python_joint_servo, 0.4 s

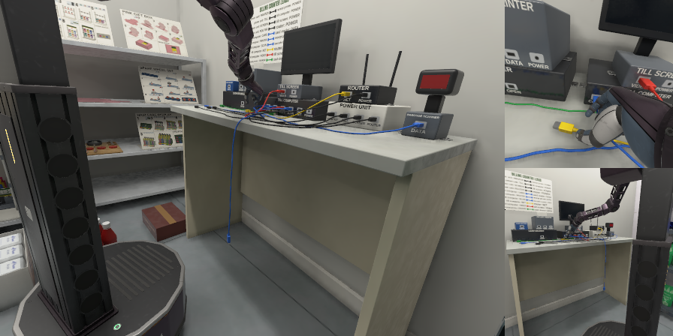R joints 39 40 -66 81 11 -43 111, 587 -188 899, 31 42 -85, 80 -60 0, 14, tips 12 21 104, 13 58 105, 5 36 62, -8 34 55, -18 33 50. Torso joints 814. Base. Camera -300 -776 939, 80 51 -31, 55 -83 6
arm.servo_j([0.688, 0.703, -1.155, 1.411, 0.188, -0.745, 1.930])
arm.gripper.move(0.014)
arm.move_thumb(0.012, 0.021, 0.104)
arm.move_index(0.013, 0.058, 0.105)
arm.move_middle(0.005, 0.036, 0.062)
arm.move_ring(-0.008, 0.034, 0.055)
arm.move_little(-0.018, 0.033, 0.050)
torso.move(0.814)
base.move(0.000, 0.000, 0.000)

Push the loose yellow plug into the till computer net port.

arm.servo_j([0.679, 0.678, -1.162, 1.350, 0.182, -0.677, 1.910])
arm.move_thumb(0.013, 0.020, 0.104)
arm.move_index(0.013, 0.059, 0.105)
